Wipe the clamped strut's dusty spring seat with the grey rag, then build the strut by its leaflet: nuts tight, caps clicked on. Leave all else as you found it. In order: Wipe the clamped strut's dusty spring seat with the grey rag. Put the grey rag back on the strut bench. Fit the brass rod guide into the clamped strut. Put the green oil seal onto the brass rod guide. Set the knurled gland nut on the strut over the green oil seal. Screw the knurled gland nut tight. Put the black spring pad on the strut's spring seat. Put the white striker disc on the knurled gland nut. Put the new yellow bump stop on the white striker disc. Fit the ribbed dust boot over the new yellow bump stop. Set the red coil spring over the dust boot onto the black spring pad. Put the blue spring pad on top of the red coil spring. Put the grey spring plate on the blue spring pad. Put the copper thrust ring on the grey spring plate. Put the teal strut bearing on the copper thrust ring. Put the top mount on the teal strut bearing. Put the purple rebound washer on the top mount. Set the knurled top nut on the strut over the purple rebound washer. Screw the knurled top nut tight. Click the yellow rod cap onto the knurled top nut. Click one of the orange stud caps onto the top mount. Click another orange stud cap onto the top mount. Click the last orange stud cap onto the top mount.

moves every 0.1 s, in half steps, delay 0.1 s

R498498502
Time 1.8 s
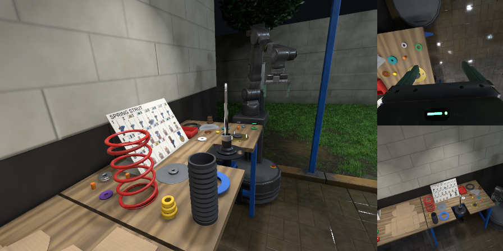C517 R628548518500600500586500449110e632453603

R500494502
R500484502e500484500
R500470502e500466498
R498456502e500456500
R498446502e499456504
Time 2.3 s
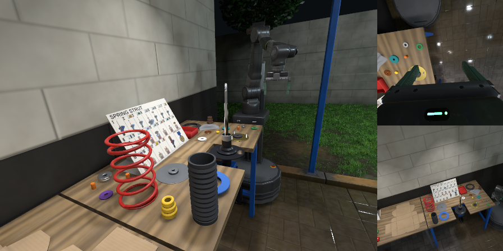C517 R628543518500600500586500449110e632449603

R498448500e499458504
R500456502e500460500
R500460502e500460500
R498458502e500460500
R498458502e500460500
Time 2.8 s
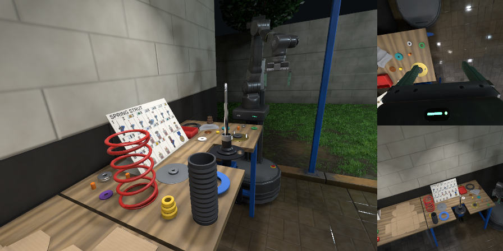C517 R628531518500600500586500449110e632438604

R500462502e500460498
R500462502e500460498
R498466500e499460496
R498476500e501466494
hold
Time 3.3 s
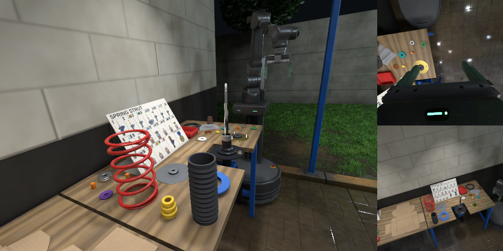C517 R628521518500600500586500449110e632427603

hold
hold
hold
hold
B500501499
B499507493
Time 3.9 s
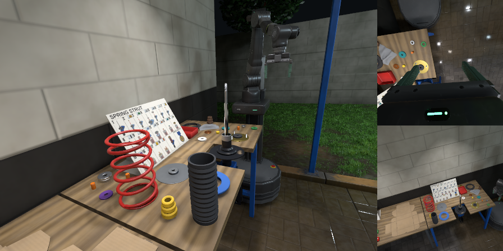C517 R628520518500600500586500449110e632425603

B498516484
B497525474
B496534466
R502500502 B496542458
B496549450
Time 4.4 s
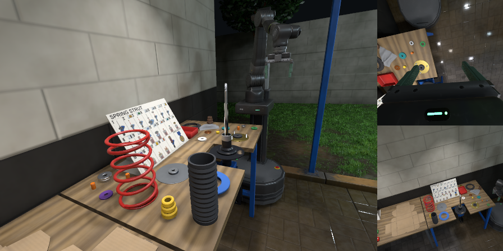C517 R628520515500600500582500443110e638425599

R502500500 B495555444
B495560439
B495564434
B495567431
B495569430
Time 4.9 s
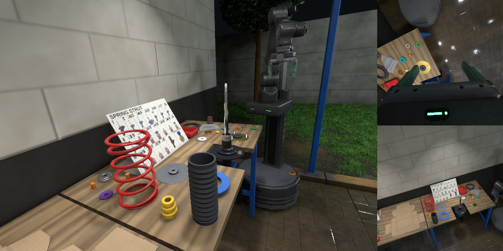C517 R627520504500600500566500425110e659424581

B495569430
B495568431
B495566433
B495562436
B495557441
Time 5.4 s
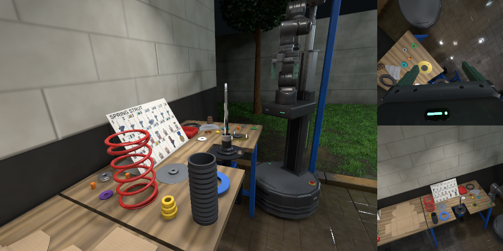C517 R624520491500600500544500410110e674424558

B496551447
B496545454
B496538461
B497529470
B498520479
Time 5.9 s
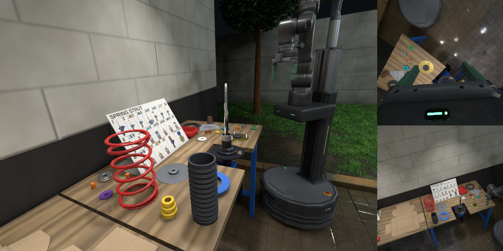C517 R619520484500600500527500404110e680424542

B498511489
B499505496
B502505497
B505510494
B507516490
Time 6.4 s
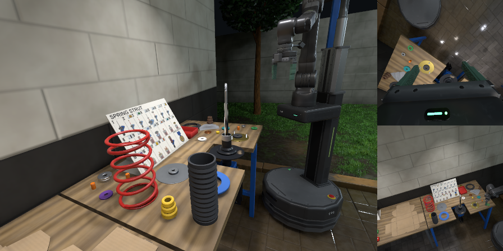C517 R617520483500600500524500403110e680424538

B509522486
B511528482
B513534479
B516538476
B518543472
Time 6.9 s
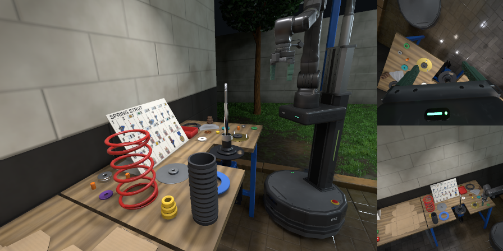C517 R611520475500600500518500402110e677424528

B520547469
B522551467
B523554465
B525558463
B526560461
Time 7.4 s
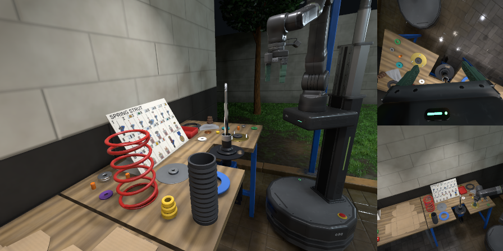C517 R596520459500600500507500400110e668424504

B527563460
B528564459
B529566458
B530567457
B530567456
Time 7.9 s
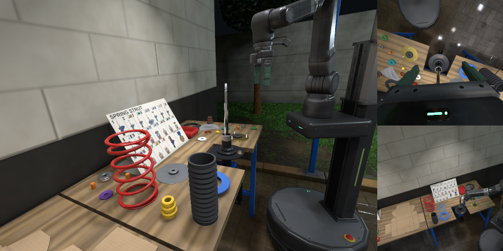C517 R573520441500600500491500400110e651424475

B529566456
B528566457
B528565458
B528563460
B527561461
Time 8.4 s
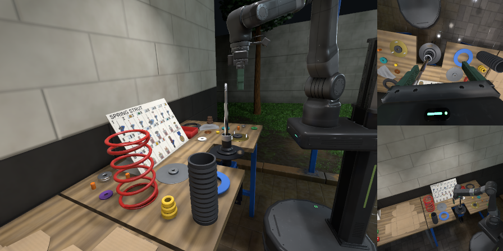C517 R547520427500600500475500403110e629424447

B525559462
B524556464
B522552467
B520548469
B518543472
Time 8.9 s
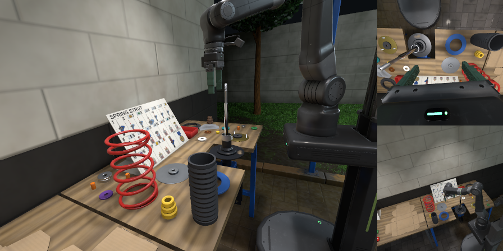C517 R522520418500600500462500408110e606424426

B517539475
B515534478
B512529481
B509524485
B507518488
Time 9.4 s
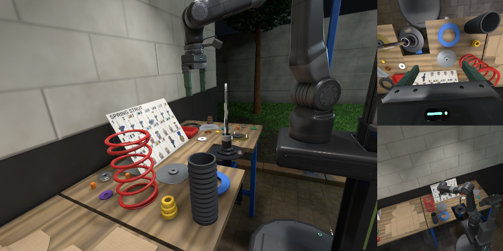C517 R504520414500600500453500412110e588424413

B505512492
B503507496
hold
hold
hold
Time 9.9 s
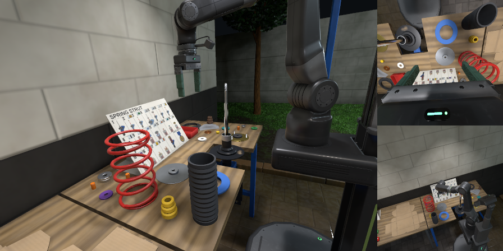C517 R500520413500600500451500413110e585424411

hold
hold
R507512529500508500460
R515524558500516500500
R520536586500522500500
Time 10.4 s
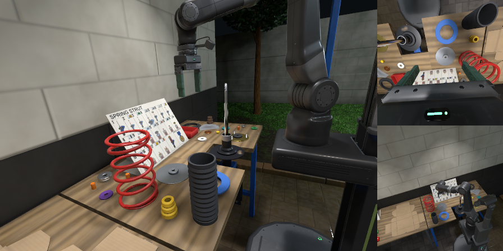C517 R502522417500600500448500415110e585425413

R522544600500526500500
R523548606500528500500
R526546607502528502500
R526546607502528502500
R524548607502528500500
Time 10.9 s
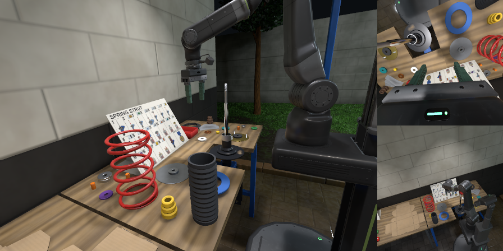C517 R507533441500600499430500428070e582425419

R524548607502528500500
R524548607500528500500
R525546605500528500500
R523546606502528500500
R525548605502528500500
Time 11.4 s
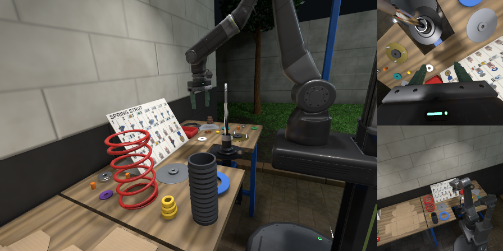C517 R513548473500600499412500452070e571431434

R524548607502528500500
R524546607502528500500
R523546606502528502500
R525546603502528502500
R525546605502528500500
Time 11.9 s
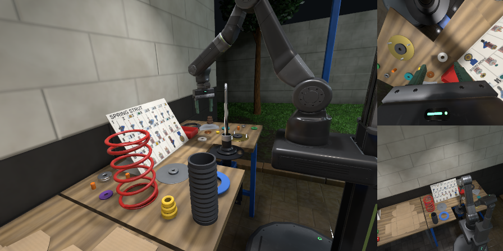C517 R519560500500600499403500474070e564438449

R523548606502528500500
R523548604502528500500
R523546604500528500500
R523546604500528500500
R523546604502528500500
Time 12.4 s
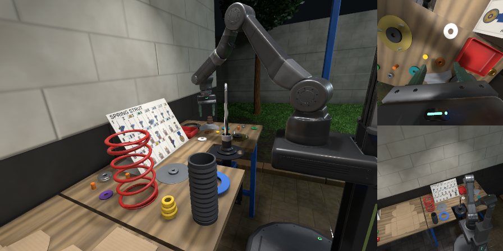C517 R526574532500600499400500503070e559455474

R523546602502528500500
R522542596502526502500
R520538586502522502500
R516528564502518500500
R510518543502512500500
